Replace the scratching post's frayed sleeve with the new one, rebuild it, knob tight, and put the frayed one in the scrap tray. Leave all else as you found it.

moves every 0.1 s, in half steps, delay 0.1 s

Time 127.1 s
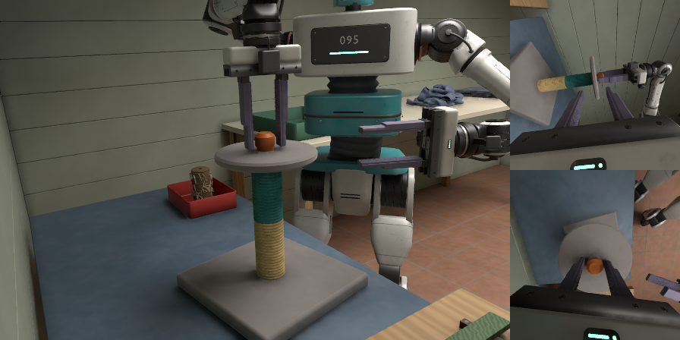C516 R502544429500600500591500541050e482480501 L547548434401500489500400500054e672549488

R500500500500394500500
R500500500500394500500
R500500500500394500500
R500500500500394500500
R500500500500394500500e500498500
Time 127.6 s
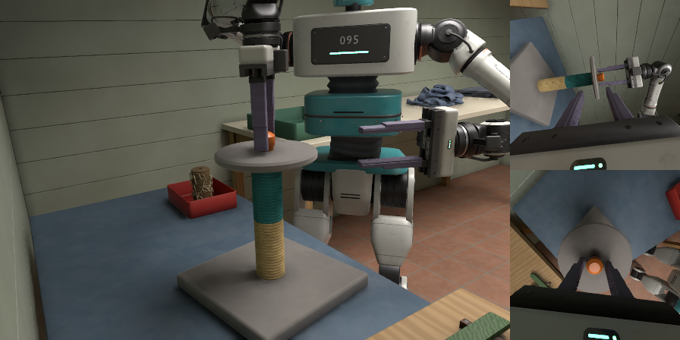C516 R502544429500600499514501599050e481482501 L547548434401500489500400500054e672549488

R500500500500394500500
R500500500500394500500
R500500500500396500500
R500500500501396502500
R500500500501394502500
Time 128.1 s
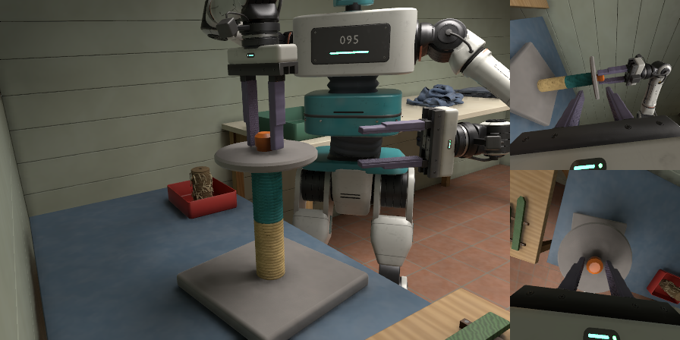C516 R502544429501600499424501565050e480483501 L547548434401500489500400500054e672549488

R500500500500400500500
R500500500500438500500
hold
R500500500500498500500
R500500500500500500474
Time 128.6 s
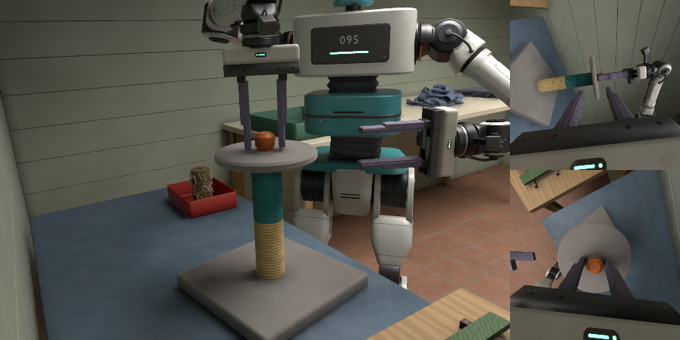C516 R502544429500600500400500503050e480484501 L547548434401500489500400500054e672549488

hold
hold
hold
hold
hold
R500500500500546500490
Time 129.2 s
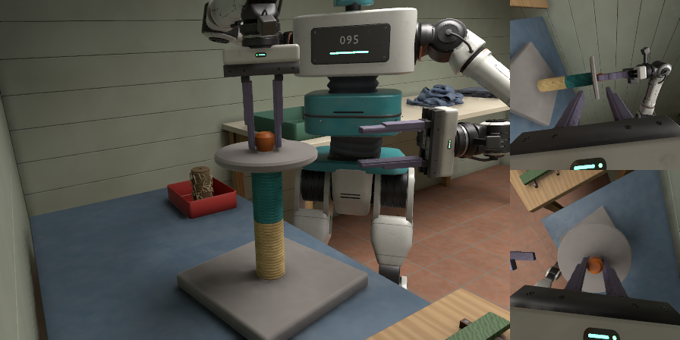C516 R502544429500600500400500503036e480484501 L547548434401500489500400500054e672549488

R500500500500592500500
R500500500500608500500
R500500500500610500500
R500500500500610500500e502488503
R500500500500610500500
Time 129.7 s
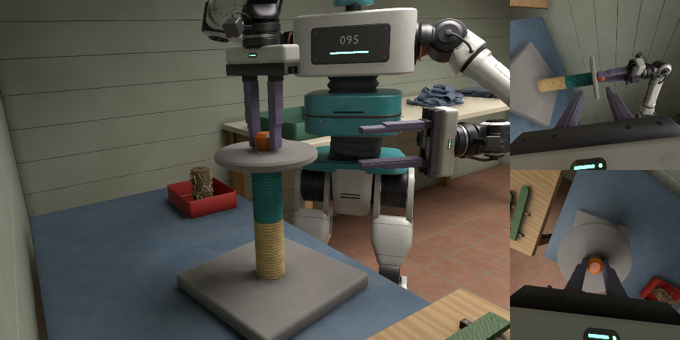C516 R502544429500600500429500570036e480484501 L547548434401500489500400500054e672549488

R498500501500610500500
R498500501500610500500
R498500501500610500500
R498500501500608500500
R498500501500608500500
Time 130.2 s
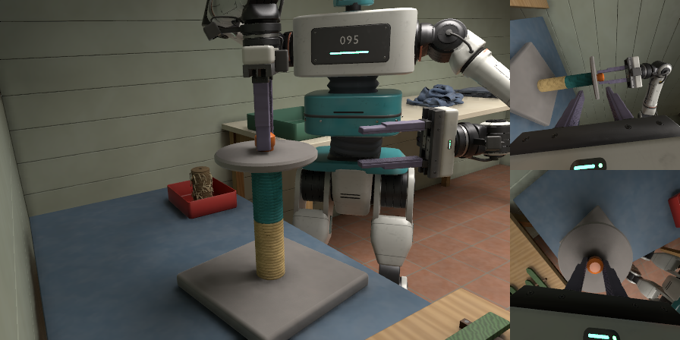C516 R502544429500600500515500599036e481481501 L547548434401500489500400500054e672549488

R499500503500610500500
R499500503500610500500
R499500503500610500500e504486502
R499500503500610500500
R499500503500610500500
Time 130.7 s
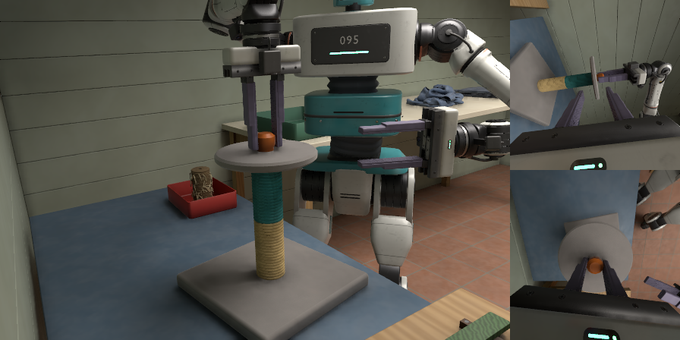C516 R502544429500600500596500528036e482479501 L547548434401500489500400500054e672549488

R499500503500610500500
R500500504500608500500
R500500504500608500500
R500500504500608500500
R502500503500596500500
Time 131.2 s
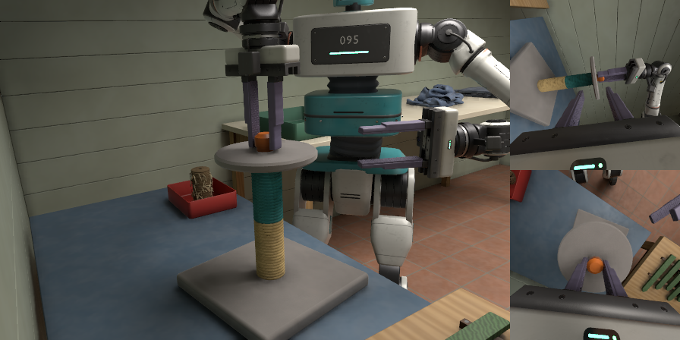C516 R502544429500600500580500440036e483477502 L547548434401500489500400500054e672549488

R502500503500582500500
R502500503500578500500
R501500502502578499500
R501500502502578499500
R501500502500574500500e507488500
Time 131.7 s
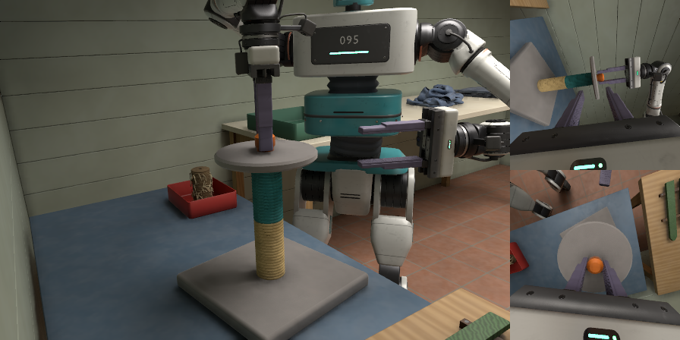C516 R502544429500600500501500400036e484476502 L547548434401500489500400500054e672549488

R499500503500548500500
hold
hold
R499500503501504502517
hold
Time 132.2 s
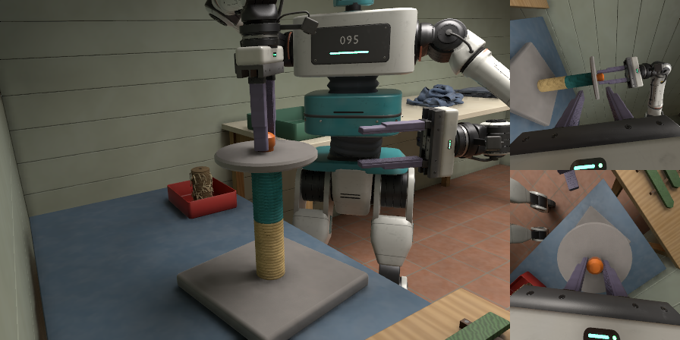C516 R502544429500600500468500405037e484474502 L547548434401500489500400500054e672549488

hold
hold
hold
hold
R499498498500502500540
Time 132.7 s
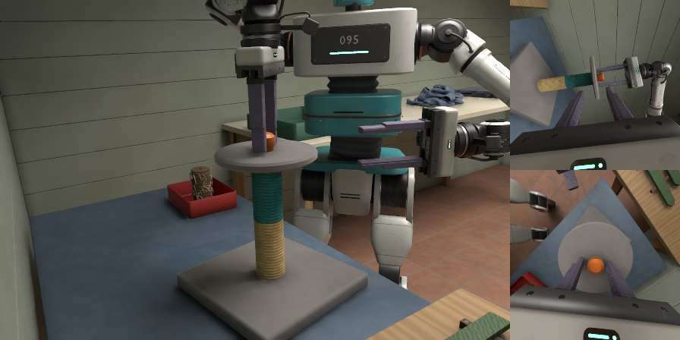C516 R502545429500600500467500406054e485474502 L547548434401500489500400500054e672549488

R500484500500500500540
R500464500500500500540 L500500500500500500540
R502442499500500500534 L500500500500500500540
R502426499 L500500500500500500540
R500416500 L500500500500500500540
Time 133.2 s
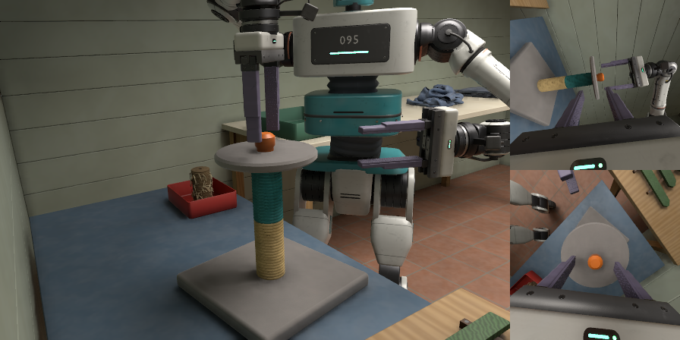C516 R502537429500600500466500406097e486472503 L547548434401500489500400500057e672549488

R500414500 L500498500500500500540
R501424502 L500500500500500500531
R501438502
R499456498 L500500500
R499472498
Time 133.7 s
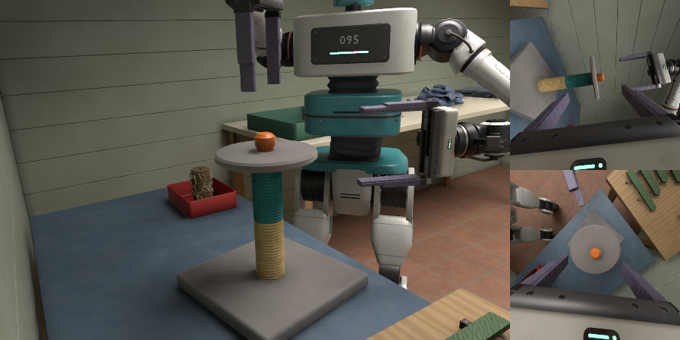C516 R502516429500600500467500406128e496467502 L547548434401500489500400500128e672549488

R500488500
hold
hold
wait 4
L502502499
hold
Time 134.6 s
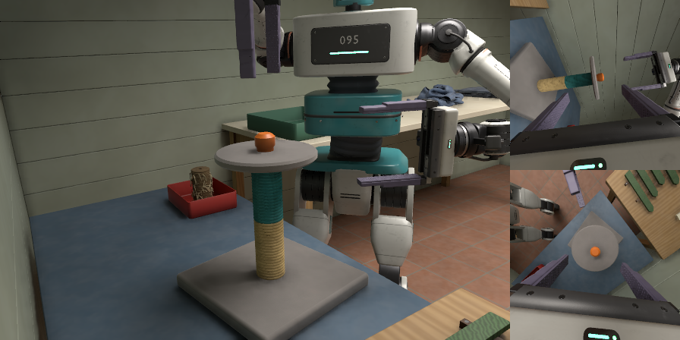C516 R502512429500600500467500406128e500468501 L547548434401500489500400500128e672549488

hold
hold
hold
hold
hold
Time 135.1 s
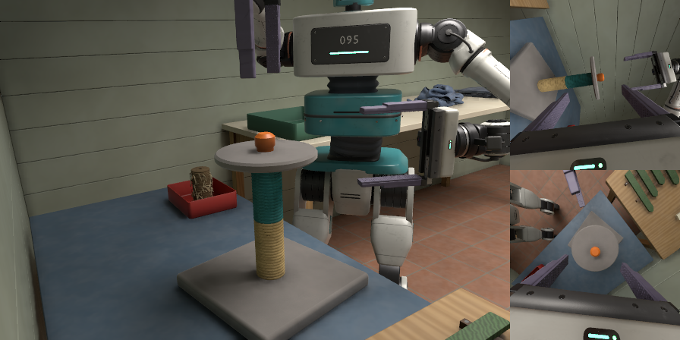C516 R502512429500600500467500406128e500468500 L547548434401500489500400500128e672549488

hold
hold
hold
hold
hold
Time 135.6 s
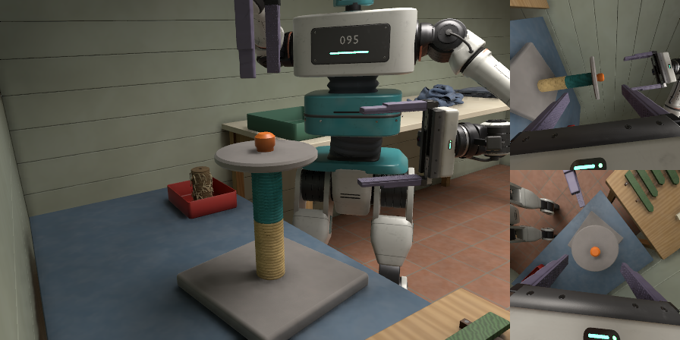C516 R502512429500600500467500406128e500468500 L547548434401500489500400500128e672549488

done
